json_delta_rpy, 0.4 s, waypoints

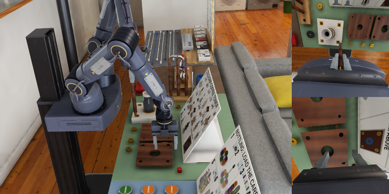R 410 -281 60, 0 0 -100, 100 -1 0, 75. L 248 15 251, 0 0 -100, -3 -100 0, 12. Base. Camera 474 -1479 933, -10 88 -46, 99 7 -7

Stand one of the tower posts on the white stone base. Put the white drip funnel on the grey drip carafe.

{"right": {"position": {"x": 0.2, "y": 0.9, "z": 0.3}}, "left": {"position": {"x": 1.2, "y": 7.2, "z": -1.0}, "grip": 0.00}, "base": {"forward": 0.0, "left": 0.2, "turn_left": 0.0}}
